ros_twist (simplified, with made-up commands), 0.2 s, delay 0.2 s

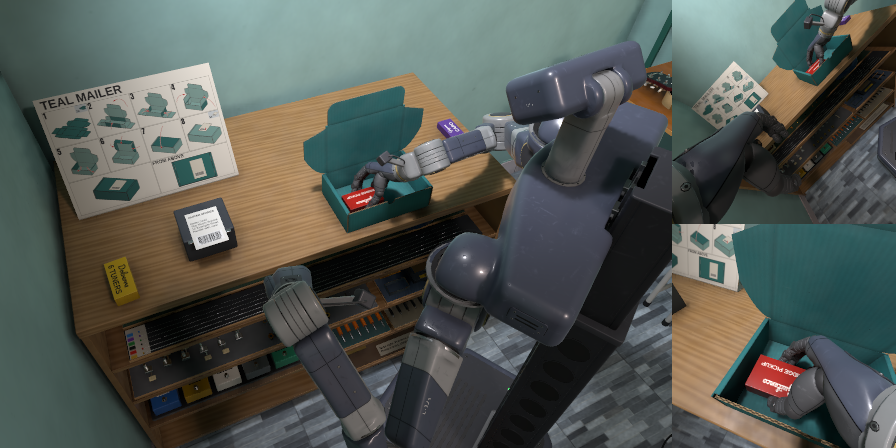R 454 -87 873, 19 43 -88, 87 -50 -5, 50, tips 15 13 124, 24 77 125, 7 78 125, -10 43 55, -22 42 51. L 310 346 1038, 6 -6 -100, -70 71 -9, 59, tips 15 -10 124, 24 -84 125, 7 -84 125, -10 -40 67, -21 -38 59. Base. Camera -30 731 1839, 38 -55 -75, -82 -58 1

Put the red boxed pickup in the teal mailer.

right_twist: {linear: {x: -0.001, y: -0.003, z: -0.005}, angular: {x: 0.00, y: 0.00, z: 0.00}}
right_gripper: {position: 0.035}
right_thumb: {thumb_x: -0.010, thumb_y: -0.005, thumb_z: 0.004}
right_index: {index_x: 0.005, index_y: 0.004, index_z: 0.001}
right_middle: {middle_x: 0.000, middle_y: 0.000, middle_z: 0.000}
right_ring: {ring_x: 0.000, ring_y: 0.000, ring_z: 0.000}
right_little: {little_x: 0.000, little_y: 0.000, little_z: 0.000}
left_twist: {linear: {x: 0.000, y: 0.000, z: 0.000}, angular: {x: 0.00, y: 0.00, z: 0.00}}
left_gripper: {position: 0.059}
left_thumb: {thumb_x: 0.000, thumb_y: 0.000, thumb_z: 0.000}
left_index: {index_x: 0.000, index_y: 0.000, index_z: 0.000}
left_middle: {middle_x: 0.000, middle_y: 0.000, middle_z: 0.000}
left_ring: {ring_x: 0.000, ring_y: 0.000, ring_z: 0.000}
left_little: {little_x: 0.000, little_y: 0.000, little_z: 0.000}
cmd_vel: {linear: {x: 0.000, y: 0.000}, angular: {z: 0.00}}
